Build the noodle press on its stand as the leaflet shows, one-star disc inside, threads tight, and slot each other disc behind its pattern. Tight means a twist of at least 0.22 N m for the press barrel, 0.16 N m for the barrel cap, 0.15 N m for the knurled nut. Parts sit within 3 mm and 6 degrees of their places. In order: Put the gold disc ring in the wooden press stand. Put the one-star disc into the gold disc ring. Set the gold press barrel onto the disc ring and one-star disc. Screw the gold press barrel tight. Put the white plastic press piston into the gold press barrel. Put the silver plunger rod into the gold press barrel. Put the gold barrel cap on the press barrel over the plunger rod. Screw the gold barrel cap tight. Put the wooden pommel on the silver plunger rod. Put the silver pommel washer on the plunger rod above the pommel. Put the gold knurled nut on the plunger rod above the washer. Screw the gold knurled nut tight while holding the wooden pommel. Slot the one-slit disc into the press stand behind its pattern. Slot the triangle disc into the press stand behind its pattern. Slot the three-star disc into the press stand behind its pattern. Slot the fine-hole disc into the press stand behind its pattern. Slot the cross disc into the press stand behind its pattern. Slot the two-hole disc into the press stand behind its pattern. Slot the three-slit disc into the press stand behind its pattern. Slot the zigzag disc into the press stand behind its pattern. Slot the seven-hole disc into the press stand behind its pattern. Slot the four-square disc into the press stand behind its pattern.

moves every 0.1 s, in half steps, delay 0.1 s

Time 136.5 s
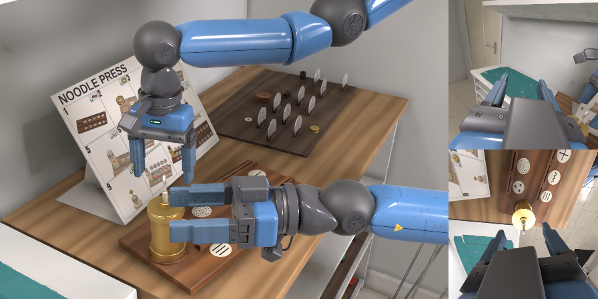C531 R473621427499600500597500476078e546559459 L481601375400500491491500600063e619605387

R502500507
R511504532500496500500
R521510563501492499500
R530514592503488500500
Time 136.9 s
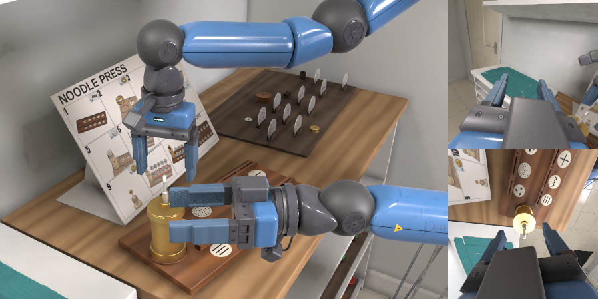C531 R474622432500600500598500478078e548563461 L481601375400500491491500600063e619605387

R535516610501486501497
R537520617501486501500
R537520617503486500500
R538520616504484498500
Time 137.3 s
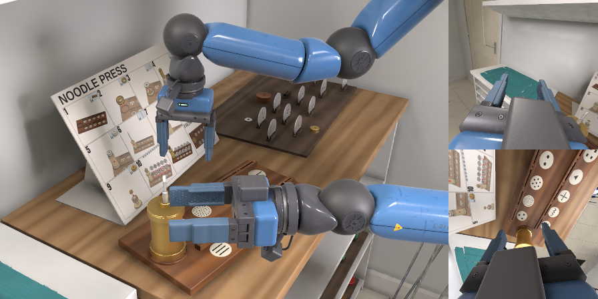C531 R482626456498600501599502489075e557580474 L481601376400500491491500600063e619605387

R535518616503484500500
R535518616503486500500
R537520617503486500496
R537520617503484500500
